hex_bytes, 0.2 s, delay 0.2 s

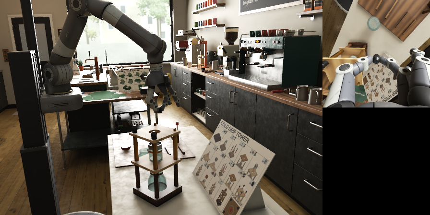R -22 308 1218, 3 100 4, 71 -5 70, 16, tips 0 -21 175, 30 99 175, 0 18 177, -30 99 175. Base. Camera 1427, -1 25 97, 100 4 0

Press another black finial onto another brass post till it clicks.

5FE72472D800800800FF1800800800800800800800800800800800800800800800
